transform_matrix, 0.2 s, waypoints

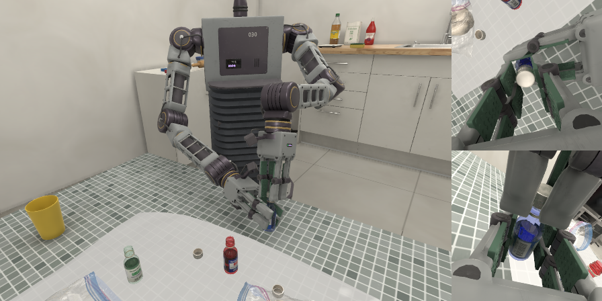R 770 -37 77, 87 48 -12, 49 -81 31, 30. L 746 -26 130, 35 -13 -93, -82 -52 -23, 24. Camera 1274 -178 488, -91 7 -41, 9 100 -3
right matrix: -0.058 0.494 0.867 0.770 0.329 -0.811 0.484 -0.037 0.943 0.313 -0.115 0.077; gripper: 0.030
left matrix: 0.456 -0.819 0.348 0.746 -0.841 -0.524 -0.134 -0.026 0.292 -0.231 -0.928 0.130; gripper: 0.024

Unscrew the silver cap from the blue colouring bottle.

right matrix: -0.044 0.494 0.869 0.773 0.329 -0.814 0.479 -0.036 0.943 0.307 -0.127 0.076; gripper: 0.020
left matrix: 0.454 -0.824 0.338 0.743 -0.843 -0.521 -0.138 -0.028 0.289 -0.222 -0.931 0.131; gripper: 0.036
